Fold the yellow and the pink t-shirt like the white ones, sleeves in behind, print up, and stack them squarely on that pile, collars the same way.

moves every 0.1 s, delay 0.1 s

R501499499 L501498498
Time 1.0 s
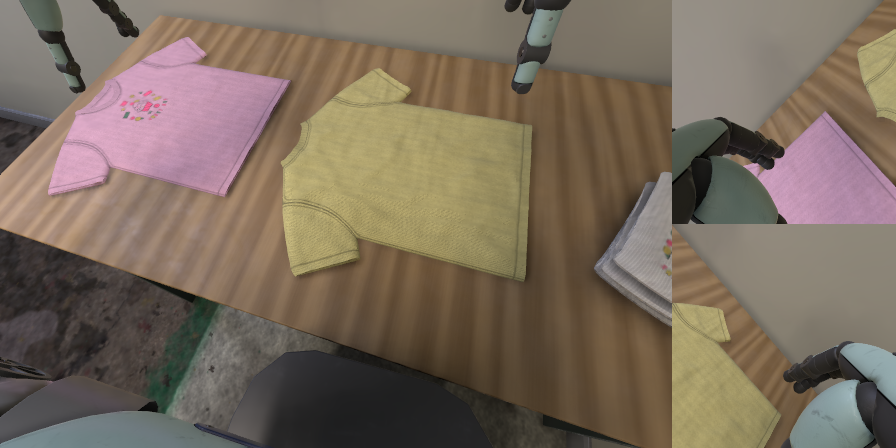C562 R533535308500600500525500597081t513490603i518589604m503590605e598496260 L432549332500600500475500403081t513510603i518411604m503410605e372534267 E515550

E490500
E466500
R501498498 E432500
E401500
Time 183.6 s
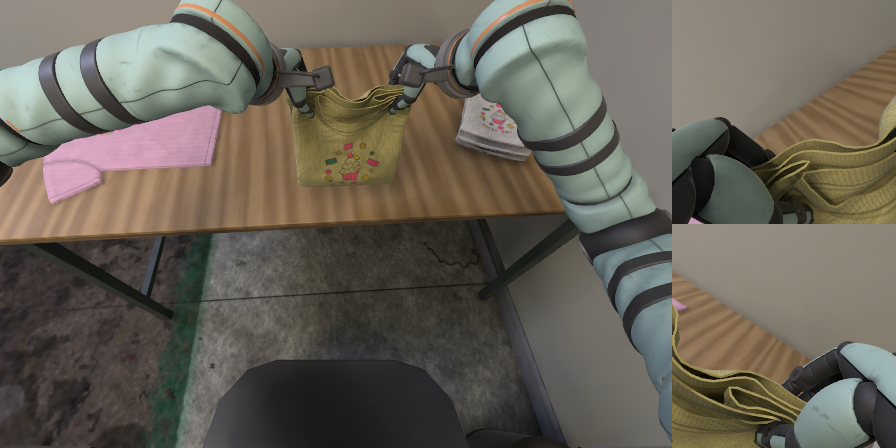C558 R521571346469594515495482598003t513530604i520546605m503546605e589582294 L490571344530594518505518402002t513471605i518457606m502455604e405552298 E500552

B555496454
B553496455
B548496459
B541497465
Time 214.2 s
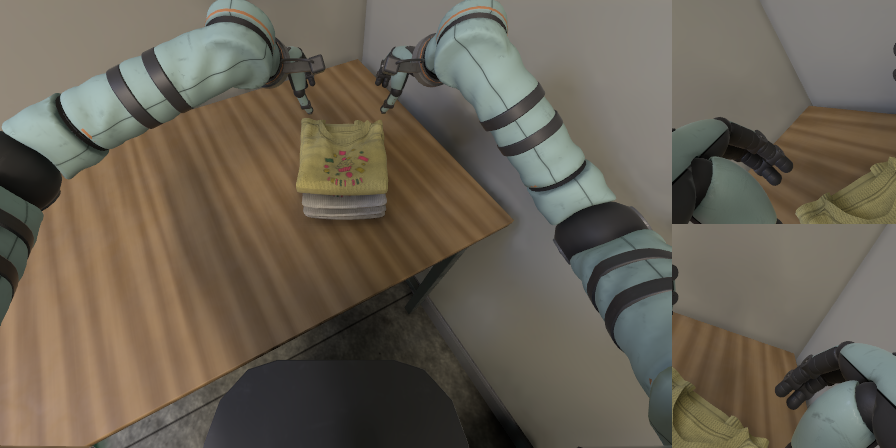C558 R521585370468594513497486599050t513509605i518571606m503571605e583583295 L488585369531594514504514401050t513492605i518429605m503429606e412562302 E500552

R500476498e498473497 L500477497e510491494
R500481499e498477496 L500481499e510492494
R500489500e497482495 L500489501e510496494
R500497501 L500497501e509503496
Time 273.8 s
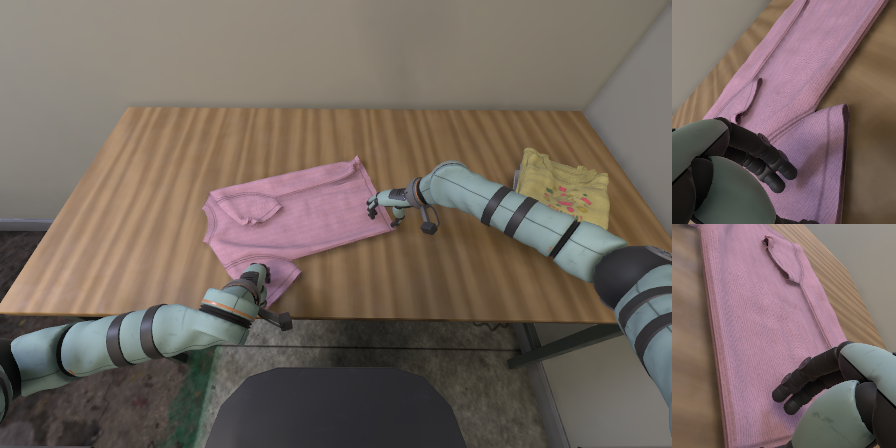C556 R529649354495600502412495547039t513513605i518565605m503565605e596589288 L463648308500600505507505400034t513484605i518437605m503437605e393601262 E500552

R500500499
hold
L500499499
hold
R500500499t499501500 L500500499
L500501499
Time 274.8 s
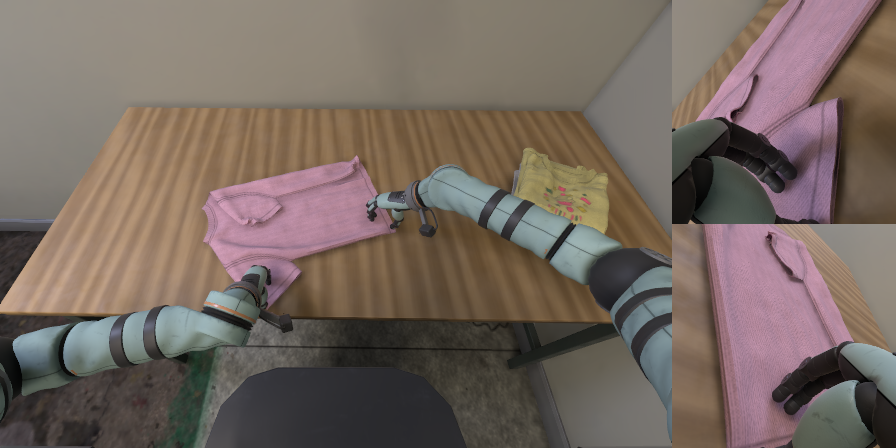C555 R528650354496600503412495547039t512514605i518565605m503565605e595590288 L463650309500600505507505400033t513483604i518437605m503437605e393601263 E500552

Lt500501500
R500502500 Lt500502500
hold
R500501500t500503500i500498500m500498500
R499501500t500506500i500496500
Rt501512498i500493499m500496499 Lt500499501i500502500m500502500
R498501500t502520495i500488497m500494498 L499501500t501496500i499503500
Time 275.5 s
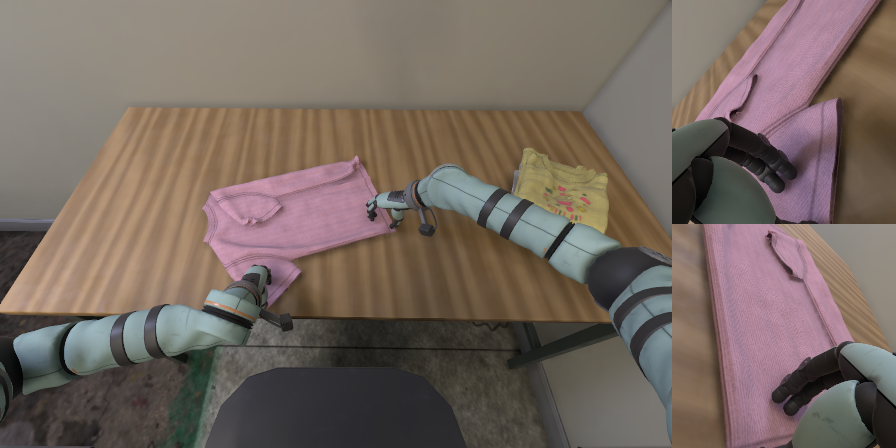C555 R528650354496600502412495547037t513514605i518564605m503564605e595590289 L463650309500600504507504400034t512484604i518437605m503437605e393601263 E500552

R498501500t502522494i500487497m500492498 L499501501t501489498i499507499m500504499
R498500501t501514496m500493499 L499501502t502480495i499512497m500507498
R498499501t500506499 Lt502477493i500514496m500508497
R498499500t500499501i500498500m500497500 L500500501t501484495i500511497m500507498
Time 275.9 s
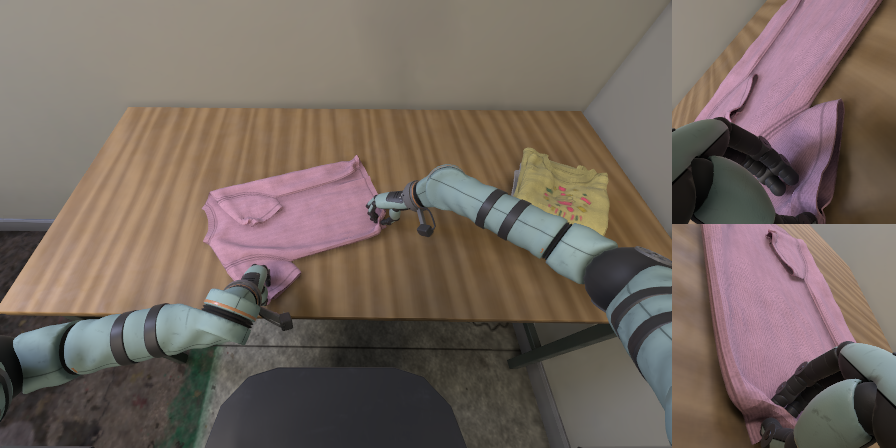C556 R527651354496600502412495547005t514536600i518550603m503556603e594590288 L463650309500600504507504400019t513474603i517444604m503442604e393601263 E500552

R498500499t499498502i500499501m500498501 Lt500493498i500506499m500505499
R498500499t499497502i500500501 L500499501t500498500
R498501500 L500500501t500498500m500502501
Rm500499501 L500501502t500499501i500503500m500502501
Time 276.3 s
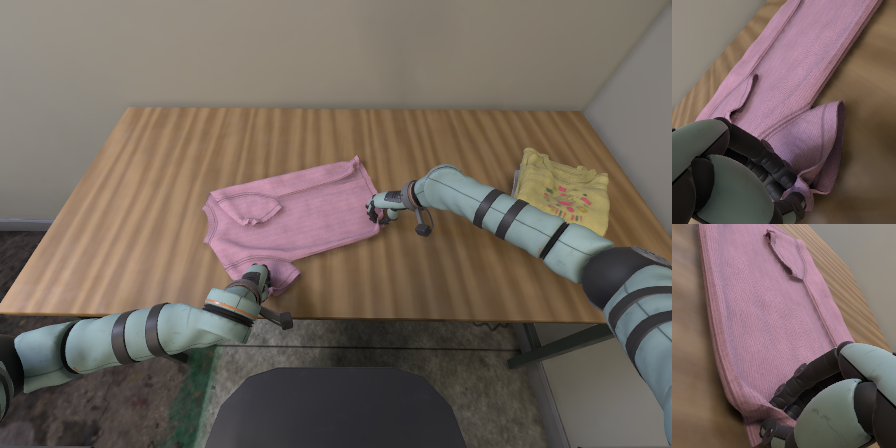C556 R527651355495600503412495547004t513534601i518549604m503553604e594591289 L463651310500600505507505400001t514464600i517451603m503449603e393601263 E500552

R499501500i500500501 L500501502t500498500i500503500
R498502501t500501500i500498500m500499500 L500501502i500503500m500502501
R498502501t500504499i500497499m500498499 L500501502t500496499i500504499
R498502500t501508497i500495498m500497499 L499501502m500502500
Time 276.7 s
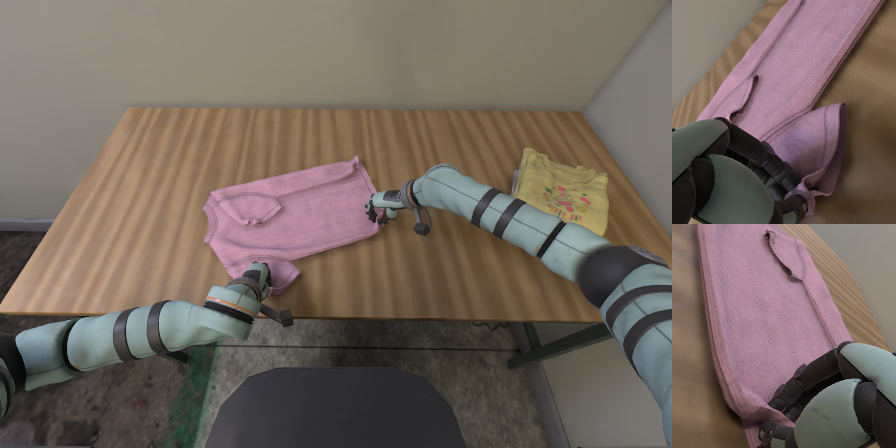C555 R526651356495600503412495547004t513533602i518548604m504551604e593591290 L463651311500600505507505400000t514465602i517453603m503451603e393601264 E500552

R498502500t501510496i499493497m500497499 L499501502t500493498i500505499m500502500
R498501500t502516493i499490496m500495498 L499501502t501489496i500508497m500503499
R498501500t502517492i499488495m500495498 L499502502t501485494i499510496m500504499
R498501501t502518492i500487495m500494498 L499502502t502481491i499513494m501506498
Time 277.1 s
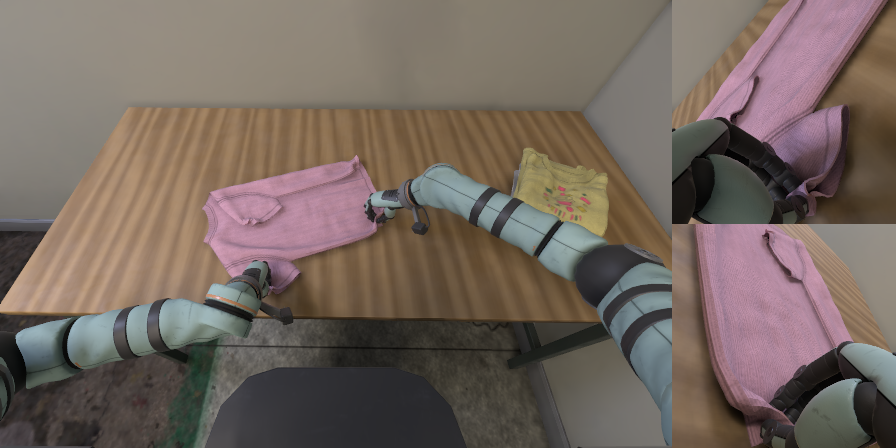C555 R525651356495600503412495547001t513535602i517547603m503549603e592591290 L463651312500600505507505400000t514465602i518454604m503453603e393600264 E500552

R498502501t503519491 L500501502t502480491
Ri499486494m501493498 Lt502480490i499514494
Rt502520490 Lm500506497
Lt502479490i499516493
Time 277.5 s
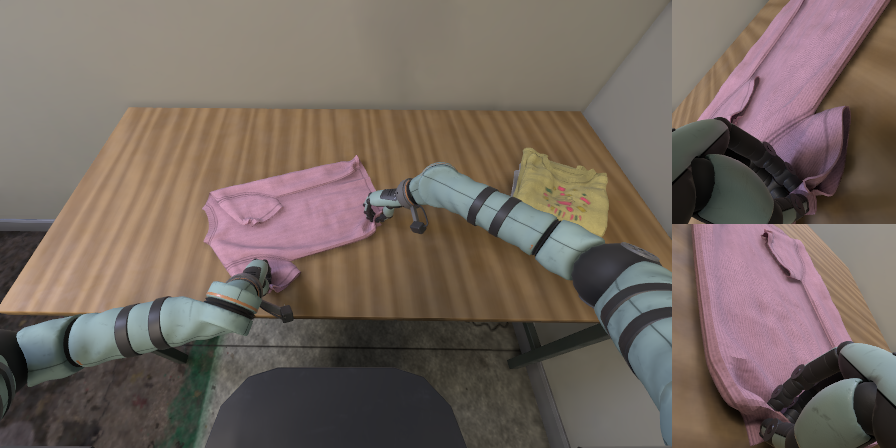C555 R524651356495600503412495547000t514535602i519547604m503549604e591591291 L463651313500600505507505400000t514465602i518453604m504454604e393600265 E500552

R500501499i500485494m500493497
Lm500506497
Lm500507497
Rt504521490 Lt501479489
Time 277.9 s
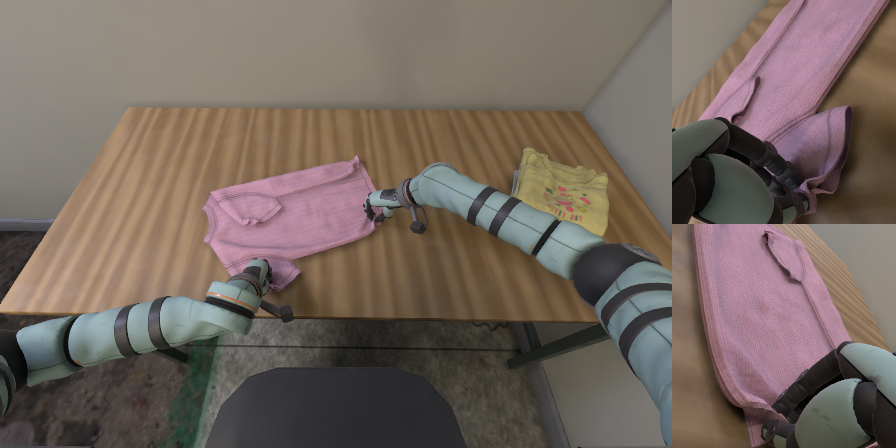C555 R524651356495600503412495547000t512535602i514547604m503547604e591591290 L463651313500600505507505400000t515464603i519453604m504455603e393600265 E500552

hold
Rm501493497 L500501500t501478489i497517493
R501500500499502499500 L500497500498499500500
R500498500499504499500i503484493 L500492500i498517492
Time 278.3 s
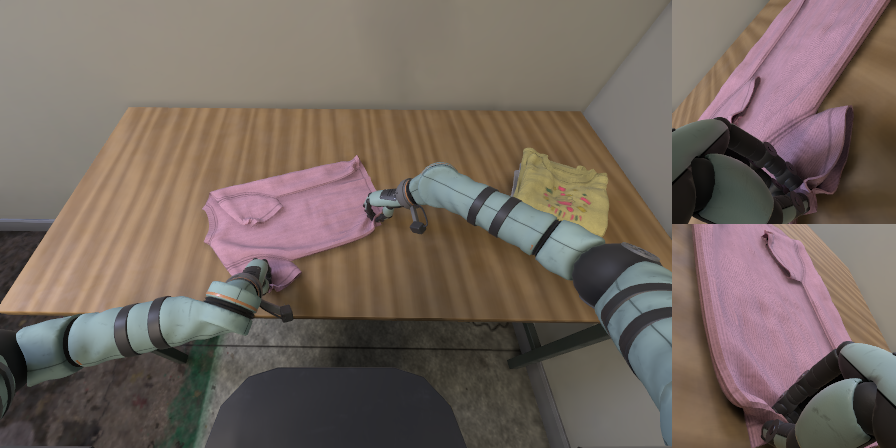C555 R524651356495600503412495548000t512535602i514547604m504547604e591591290 L463651313500600505507505400000t514464603i517453605m503458603e393600265 E500552

R500496500499505499500 L499487502498499500500i500518491m501505498
R500494500498505498500t504522489 L499485502498498500500t503477488
R500493500498505498500 L499484503498498500500i499518492
R500493500498506498500 L498483505498498500500
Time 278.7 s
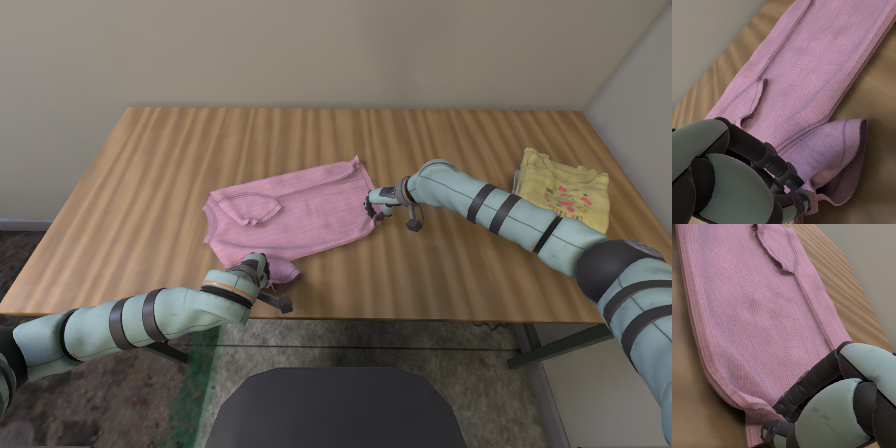C556 R524649356498600500416498554000t512535602i514547604m504547604e592589290 L462646313500600501510501401000t515464603i519453605m504458603e393600265 E500552

R499492501498507498500 L497482507498498500500
R499492502498507498500 L497482508497497500500e500493511
R499492503498507498500 L496482511497497500500
R498492503498508498500 L496482514497498500500
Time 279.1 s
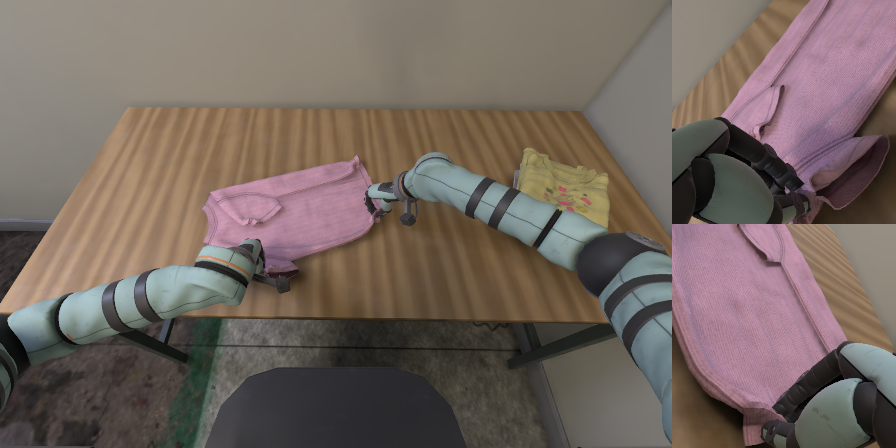C556 R524647357501600497422502562000t512535602i514547604m504547604e592588292 L461638317501600497514497401000t515465603i518453605m504458603e393598268 E500552

R498493504498508497500 L495483516497498499500
R498493505498508497500 L494483518497497499500
R498493505498508498500 L493484520497497500500
R498493505498508498500 L492486522497497500500
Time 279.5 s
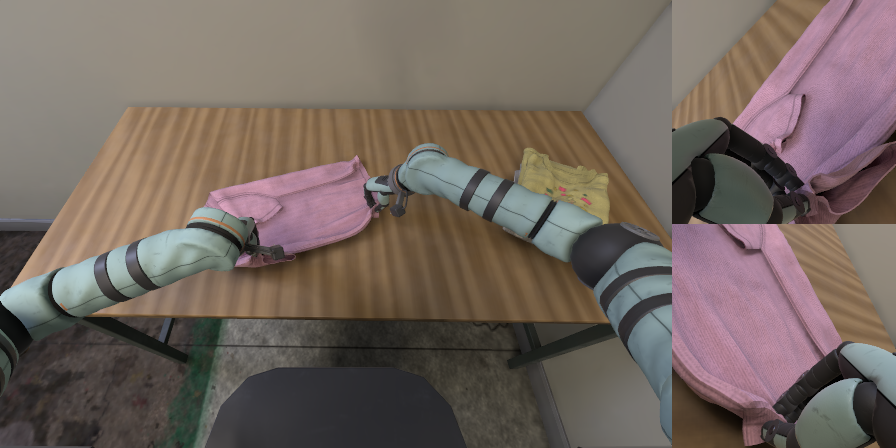C556 R523644359504600494430507571000t512535602i514547604m504547604e590586294 L459631324502600492517492402000t515465603i518453605m504458603e394594273 E500552

R498494506497509497500 L492488524497497500500
R498495506497509497500 L492490525497497499500
R497495507498509497500 L491492526497497499500
R497496507498509497500m500492497 L491494526497497500500
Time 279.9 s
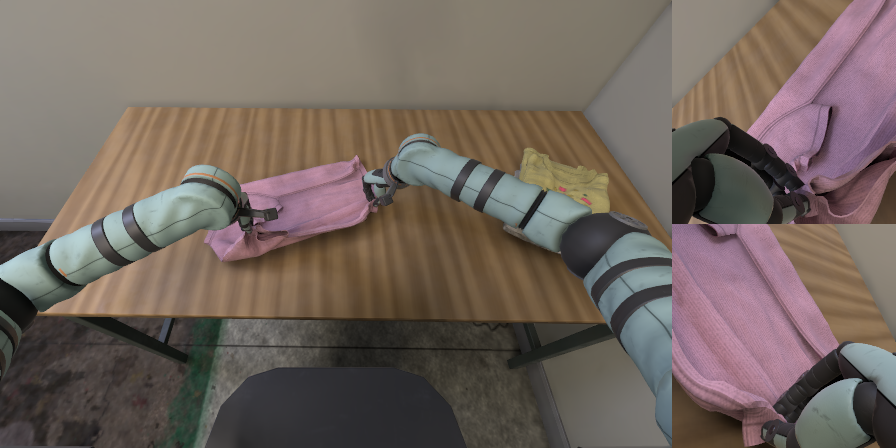C556 R523642362507599489441513580000t512535602i514547604m504547604e586584297 L455627335503599487522487403000t515465603i518453605m504458603e394589279 E500552

R498497507498509497500 L491496527497497500500
R498498507497509497500 L491499527497497500500
R498499507497509497500 L491501526497497499500
R497499506498509498500 L491503525497497499500
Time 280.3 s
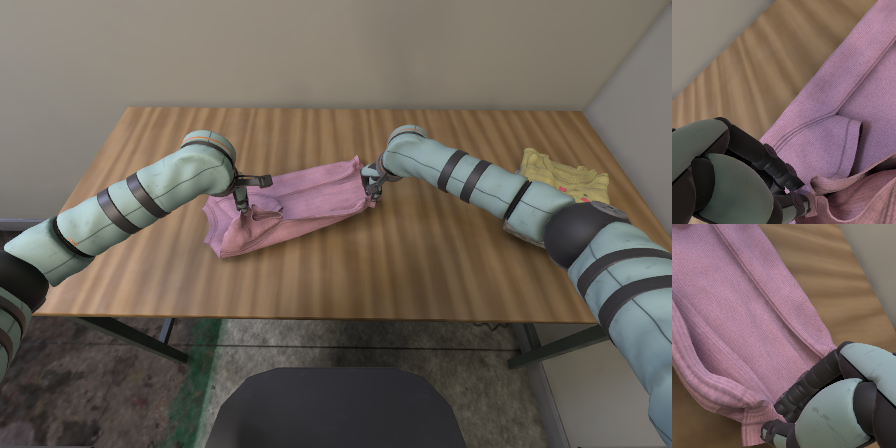C556 R521642366509598483453519586000t512535602i514547604m504547605e581582300 L451627347504598481526481405000t515465603i518454605m504458603e397586284 E500552

R498500506498508498500 L491505523497497500500
R498501506498508497500 L492507522497497500500
R498502505498509497500 L494509520498497500500
R499502504498508497500 L494510518498497500500
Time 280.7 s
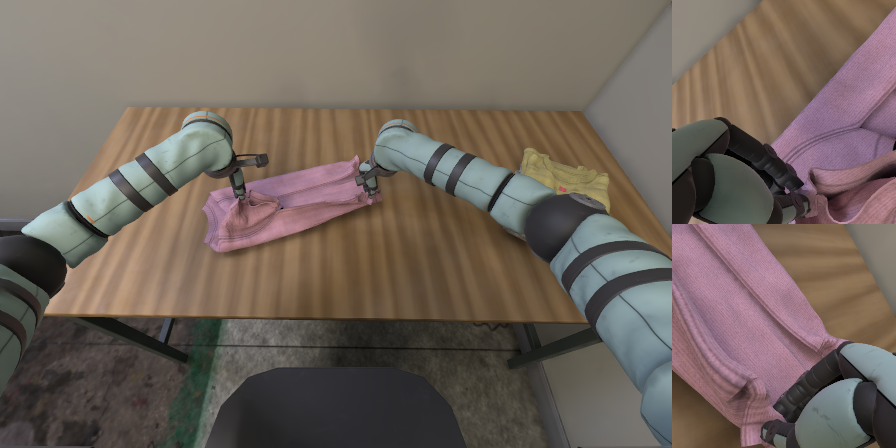C556 R520643368511597478466524591000t512535602i514547604m504547605e574581302 L447630358506597476530475408000t515465603i518454605m504458603e402585289 E500552

R499502504498508498500 L494511516498497500500
R499503503498508498500 L495512514498497500500
R499503502498507497500 L496512511498498499500
R500502502498507498500 L497513508498498499500
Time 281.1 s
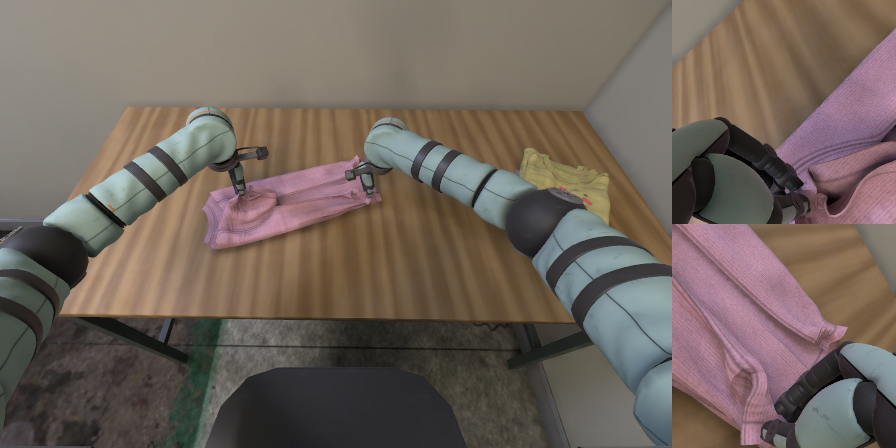C556 R520644370511596474478528593000t512535602i514547604m504547605e568580304 L445636365508596472534471410000t514465603i518454605m504458603e407585292 E500552

R500502501499507498500 L498512507498498500500
R500503500499506498500 L499511505498498500500
R501502500498506498500 L498511503498498500500
R500502500498505498500 L499510502498498500500
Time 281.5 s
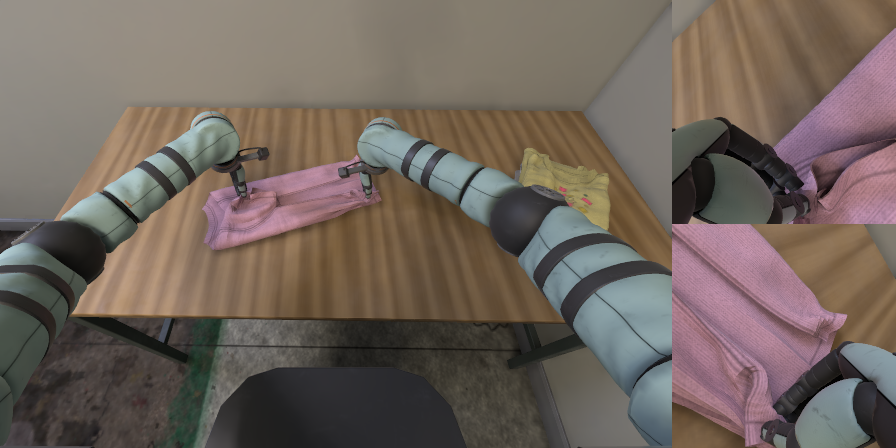C556 R520646371511595470488531594000t512535602i514547604m504547605e563580304 L444642368510595469536468413000t514465603i518454605m504458603e412585295 E500552

R500502500499505498500 L500509501499498500500
R500501498499504499500 L500507500499498500500
R501500498 L500503499
hold
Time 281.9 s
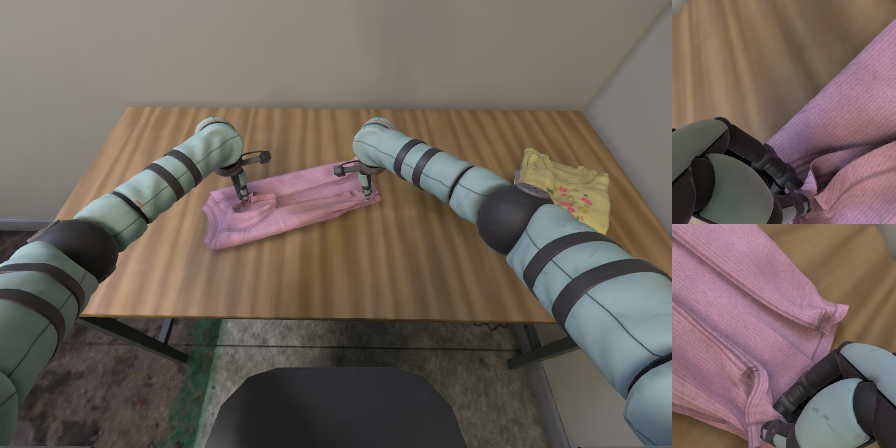C556 R520648371511594467495534594000t512535602i514547604m504547605e558579305 L443646369511594467539465415000t514465603i518454605m504458603e416586296 E500552

hold
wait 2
R501498498
R502498498 L501498499
hold
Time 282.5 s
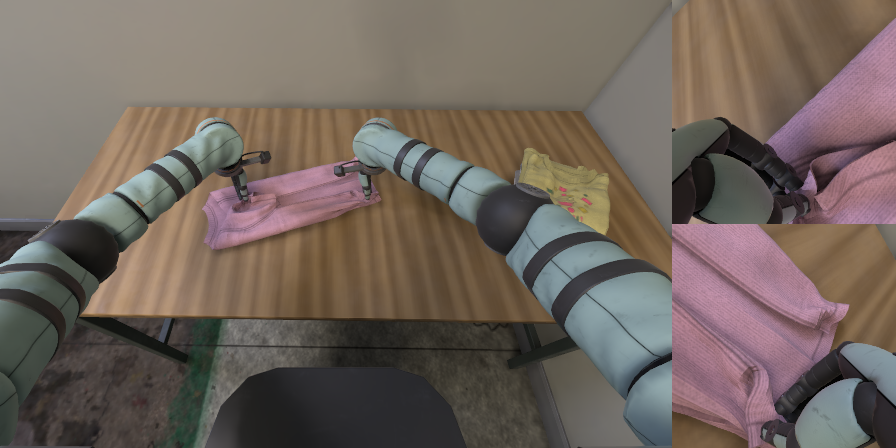C556 R520648372511594467495534594000t512535602i514547604m504547605e558579305 L443646369511594467539465415000t514465603i518454605m504458603e416586296 E500552

hold
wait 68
R501498499505503500500 L501498499504500501500
R501497500509506501500t503519492i503486494m500494497 L500498500508499503500t501480490i498515493m500503498
R502497500511506502500t502507498i503493498m500499499 L500497500510499504500t500493497i499506497m500497500
